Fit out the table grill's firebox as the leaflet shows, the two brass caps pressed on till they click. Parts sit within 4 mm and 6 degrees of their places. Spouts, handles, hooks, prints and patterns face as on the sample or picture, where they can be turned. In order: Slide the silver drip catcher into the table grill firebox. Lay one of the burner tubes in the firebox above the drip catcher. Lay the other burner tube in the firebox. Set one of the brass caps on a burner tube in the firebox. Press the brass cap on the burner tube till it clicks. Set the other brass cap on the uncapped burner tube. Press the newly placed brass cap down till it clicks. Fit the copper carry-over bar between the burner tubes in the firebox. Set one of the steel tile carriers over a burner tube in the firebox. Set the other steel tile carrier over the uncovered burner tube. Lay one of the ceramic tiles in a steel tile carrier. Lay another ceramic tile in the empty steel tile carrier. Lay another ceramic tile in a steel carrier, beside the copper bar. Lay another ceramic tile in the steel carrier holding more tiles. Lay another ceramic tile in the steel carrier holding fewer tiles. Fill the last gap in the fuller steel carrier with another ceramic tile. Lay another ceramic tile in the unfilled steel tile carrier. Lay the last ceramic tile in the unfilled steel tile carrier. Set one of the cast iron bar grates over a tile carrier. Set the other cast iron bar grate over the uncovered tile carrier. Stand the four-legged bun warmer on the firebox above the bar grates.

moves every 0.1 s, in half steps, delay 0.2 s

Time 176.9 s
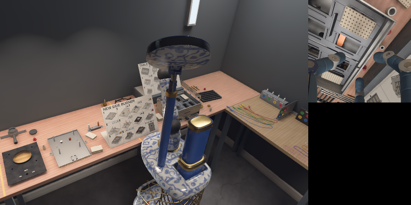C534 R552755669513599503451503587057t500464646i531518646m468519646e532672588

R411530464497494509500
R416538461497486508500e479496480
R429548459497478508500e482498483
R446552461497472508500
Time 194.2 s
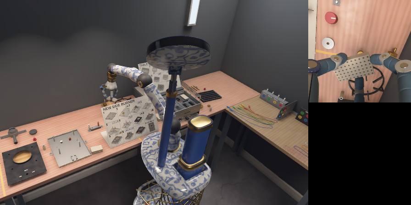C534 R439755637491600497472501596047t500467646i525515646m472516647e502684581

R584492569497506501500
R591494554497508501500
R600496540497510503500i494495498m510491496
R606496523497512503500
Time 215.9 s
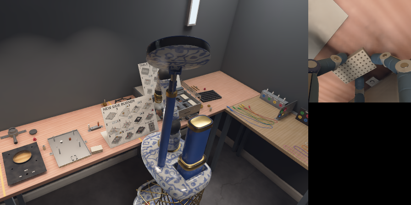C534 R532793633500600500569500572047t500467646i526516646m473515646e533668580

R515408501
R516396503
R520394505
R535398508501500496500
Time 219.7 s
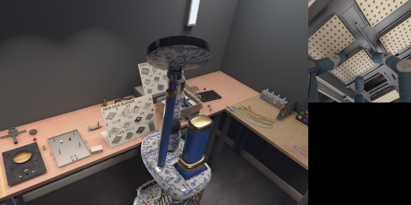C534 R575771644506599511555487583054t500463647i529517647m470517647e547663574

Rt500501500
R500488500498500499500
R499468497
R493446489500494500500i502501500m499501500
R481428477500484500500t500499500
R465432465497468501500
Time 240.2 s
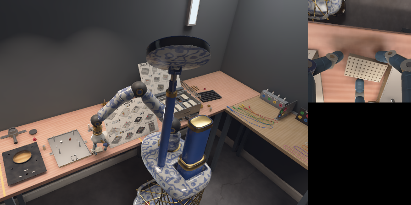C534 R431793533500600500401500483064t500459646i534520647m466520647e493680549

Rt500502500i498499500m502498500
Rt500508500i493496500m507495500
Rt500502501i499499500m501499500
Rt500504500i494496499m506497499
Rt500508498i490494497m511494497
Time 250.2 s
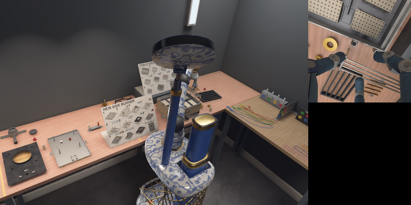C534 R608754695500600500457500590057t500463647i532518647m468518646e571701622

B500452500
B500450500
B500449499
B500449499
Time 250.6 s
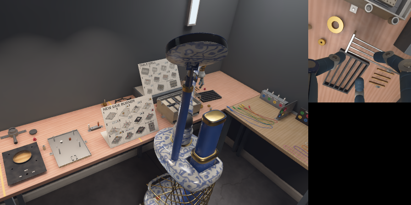C534 R623754705500600500457500590057t500463647i532518647m468518646e587701632

B500450500
B500454500
B500459500
B501464500
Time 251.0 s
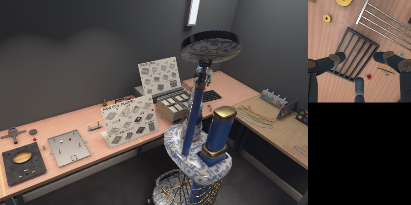C534 R644754718500600500457500590057t500463647i532518647m468518646e605701644

B501470500
B500478500
B499486500
hold
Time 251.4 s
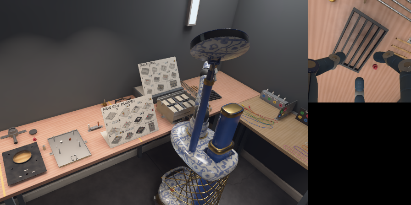C534 R655754726500600500457500590057t500463647i532518647m468518646e619701653

hold
hold
hold
hold
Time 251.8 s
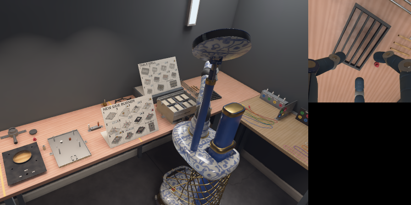C534 R658754727500600500457500590057t500463647i532518647m468518646e622701655

R500520500t500502500i498499500m502499500
R501544503t500507498i492496498m508496498
R503568505t500503499i497499499m503499499
R503586505t500500501i500501500m500500501
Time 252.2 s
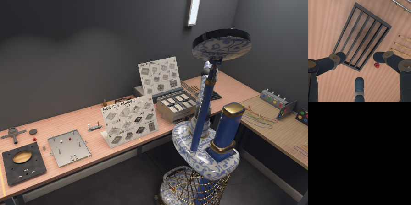C534 R658757727500600500457500590055t500465647i531517647m469517646e621701655

R502600507t500498501
R502602507i502501501m498501501
R503592505
R503576503
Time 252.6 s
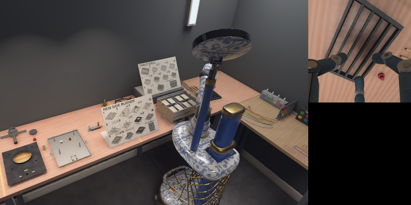C534 R658777729500600500457500590051t500466647i529517646m471517647e620705657

R501558503
R500540500
R500518500
R500504500
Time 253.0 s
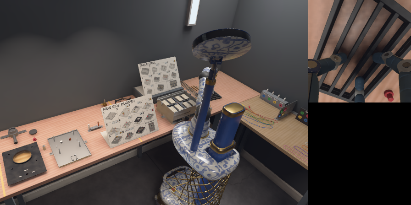C534 R659792729500600500457500590052t500466647i530517647m470517647e620711660

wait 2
Rt500503500i498499500m503499500
Rt500505500i493496500m508496500
Rt500505500i491495500m505497500
Rt500500499i499499500m505497500
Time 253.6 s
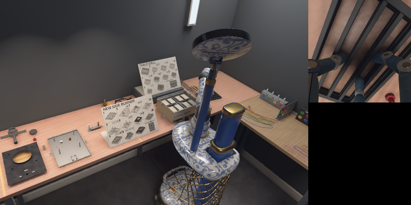C534 R659794729500600500457500590051t500467647i529517647m471517647e620712660

Rt500502499i499499499m502498499
Rt500510497i491494496m510493496
Rt500518494i482489491m518489491
Rt500521492i478486489m522486488
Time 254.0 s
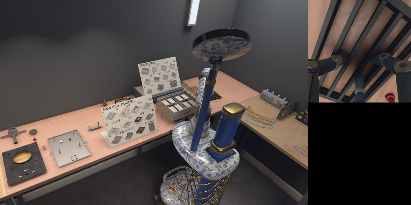C534 R659794729500600500457500590044t500468647i525515647m476515647e620712660

Rt500521492i483487491m517486490
Rt500522491i489486493m512486492
R500496500t500521492i491486494m509486493
R500482500i492485494m509485493
R500464500
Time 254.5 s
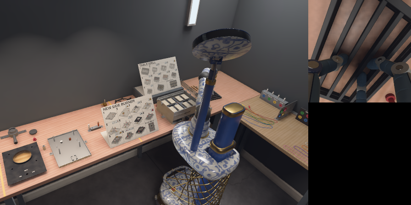C534 R659794729500600500457500590031t500470646i515513644m485513644e620712660

R500444500i492485494m508484494
R499424497
R496410494500502500500i493485493m507484494e493472489
R487402487500508500500
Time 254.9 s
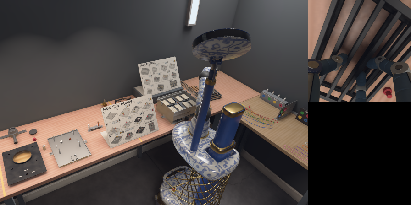C534 R659788730500600500457500590031t500469647i516512644m485512644e620709659

R470410471500520500500
R452422454500530500500t500523491i494485494m506484494
R436446438499540502500
R427472429499548502500t500522491i486490491m515489490
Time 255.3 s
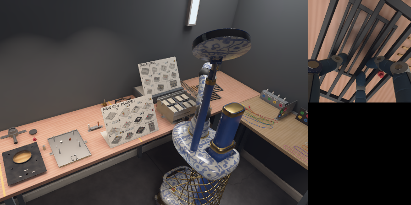C534 R656769727500600501464499593031t500468647i516511644m485511644e616700655

R424484426497550501500
R420486424497550501500
R422488425497550501500e441448431
R422490425497550501500i490489493m510488493e446456429
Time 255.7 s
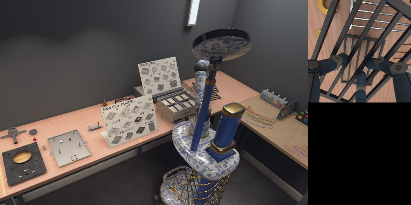C534 R641762713499600502497498600029t500469647i513512643m487512643e601683642

R422490425499550502500e456458424
R424490426499550502500
R424490426499552502500
R424492426497550503500
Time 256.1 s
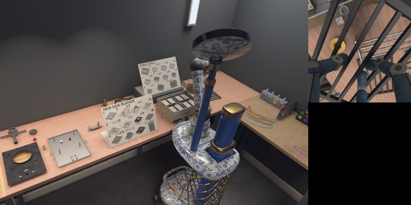C534 R624760697498600503534498594028t500469647i512512643m488513643e590672625

R427494429497546503500i491488494m509487493
R433494437499544502500
R444494447499538502500
R454494455499530502500e518486453
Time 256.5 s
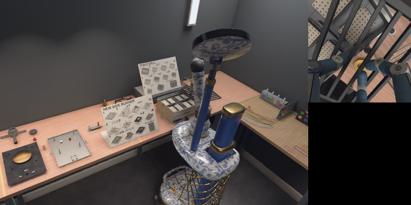C534 R607759681497600504566499575028t500469647i512512643m488513643e588664606

R467496468499522502500e515490467
R476496477497516501500e520494479
R487496487i490489493m511488493e514498490
R497494497500502500500e505498497
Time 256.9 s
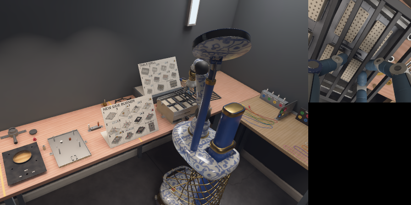C534 R597759671497600505582499558028t500469647i512512643m488512643e593660595

Re502498501
R500496500
R500500500499500502500
R498512499499502508500
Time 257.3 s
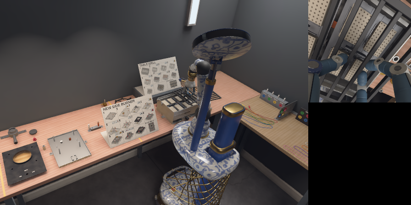C534 R595759670497600505584500554028t500469647i512512643m488513643e594660594

R496524499498502512500
R501524496499502510500
R506518496
R508514496
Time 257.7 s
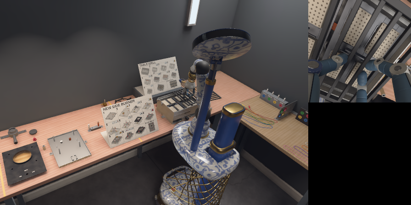C534 R595762670493600504584504554028t500469647i512512643m488513643e592660596

R504514499498500499500
R502512501495500496500
R500508500491500495500
hold
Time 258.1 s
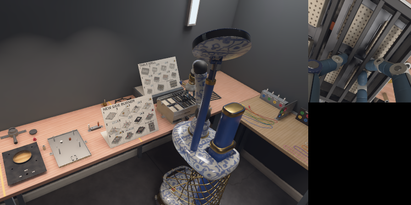C534 R596767669491600503585506553028t500469647i512512643m489513643e590661598

R500498500
hold
hold
R501500498t500511497i495494497m505493497
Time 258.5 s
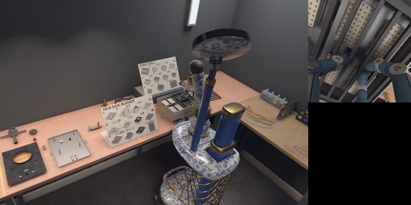C534 R596769669493600500585506553027t500469647i511512643m489513643e586663601

Rt500499500i500500501m501500500
Ri501500500m499500500
Rt500499500i502501500m498501500
R500500500t500499500i502501500m498501500
Rt500498499i503501500m497501500
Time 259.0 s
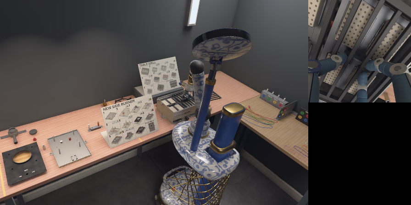C534 R596769669493600500585506553030t500466647i512513643m488513643e586663601

Rt500496499i512504502m487504502
Rt500497500i516505503m483505503
Rt500501500i518505503m481506503
Rt500501500i515504502m483504502
R502494501i512503502m487504502
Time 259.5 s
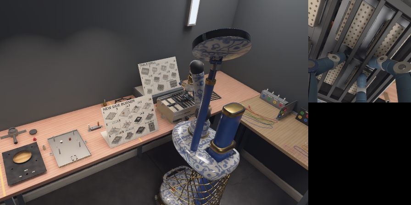C534 R596769669493600500585506553042t500464646i521515644m480515644e586663601

R502478501t500501500i501501501m498501501
R502462501t500507498i488495498m512495498
R500450500t500516495i475488492m525487492
R500452500t500523491i469483485m532483485
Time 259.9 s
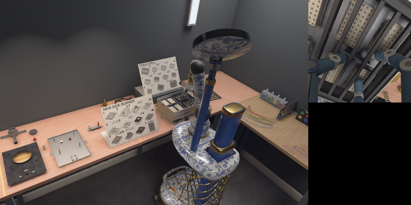C534 R596767669493600500585506553060t500465646i535518647m465518647e587663600

R500462500t500494502i506504502m494504502
R500476500m484510507
R500490500
hold
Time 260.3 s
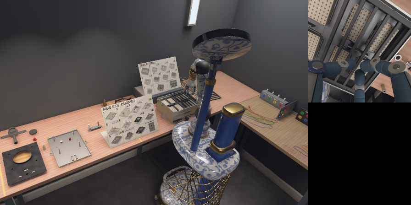C534 R596757669493600500585506553011t500482641i510505638m490506638e594660596

hold
hold
R514500515501490498500t500495500i505503500m495503500
R529504533501480498500t500489500i509506500m490505500
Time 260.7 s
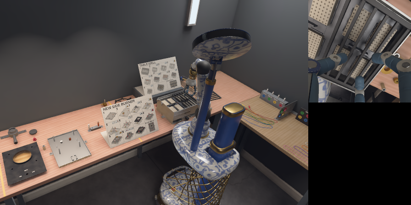C534 R596756669493600499585506553050t500467646i529516646m472516647e595660595

R546510551501468498500t500488500i511507500m489506500
R559512564501458498500
R569514572501454498500t500496500
R571516577502452501500
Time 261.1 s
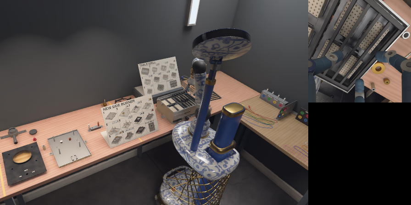C534 R602757676495600499576505565068t500457646i536521646m464521647e588663603

R571516577502450501500
R571518577503450499500
R571518577503450499500
R573518578503450499500e535552577
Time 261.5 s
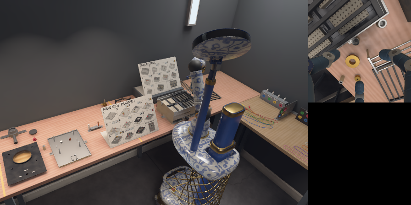C534 R617760692496600497548505587077t500454646i540523646m460523647e588671623

R573518578505448497500
R571520577505450497500
R574520576503450499500
R571520577503450499500
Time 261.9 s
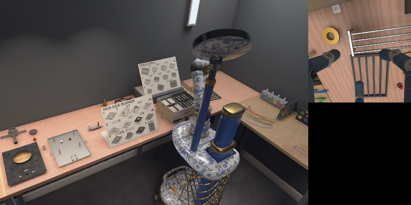C534 R631764706498600496517504598077t500454646i540524646m460523647e596682641

R568518574503452497500
R562516567505456497500
R548512552504466499500
R533506534503478499500
